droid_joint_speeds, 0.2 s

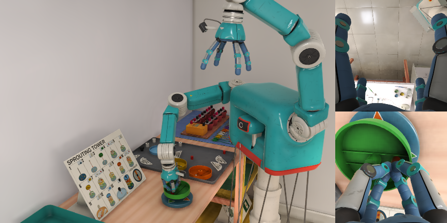R joints 84 21 -100 73 99 -74 71, 439 -87 75, -16 -14 -98, 98 -11 -15, 0, tips 0 -6 123, 7 0 122, 0 5 122, -8 0 124. L joints 161 52 -146 49 -29 115 -82, 392 334 717, 10 0 -99, 0 -100 0, 126, tips 0 73 123, 73 0 123, 0 -73 123, -73 0 123. Torso joints 523. Base. Camera 839 1264 916, -26 -91 -31, -96 28 -2

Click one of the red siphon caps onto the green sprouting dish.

[0.00, 0.00, 0.00, 0.00, 0.00, 0.00, 0.00, 1.00, 0.000, 0.000, 0.000, 0.005, 0.000, -0.002, 0.000, 0.005, 0.001, 0.000, 0.000, 0.000, 0.00, 0.00, 0.00, 0.00, 0.00, 0.00, 0.00, 0.00, 0.000, 0.000, 0.000, 0.000, 0.000, 0.000, 0.000, 0.000, 0.000, 0.000, 0.000, 0.000, -0.001, 0.000, 0.000, 0.00]
